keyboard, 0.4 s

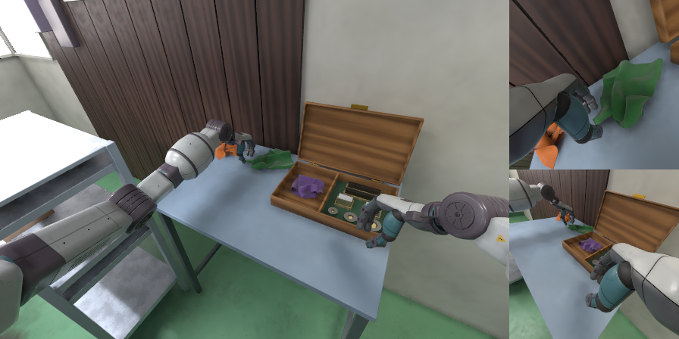R 260 542 393, -38 93 1, 3 0 100, 34, tips 21 31 153, 30 85 154, 6 85 154. L -90 668 969, 6 100 7, -52 9 -85, 38, tips 21 -29 153, 30 -87 155, 6 -87 154. Base. Camera 1554, -5 61 79, 100 8 0

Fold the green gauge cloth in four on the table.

L> d1 f7 w1
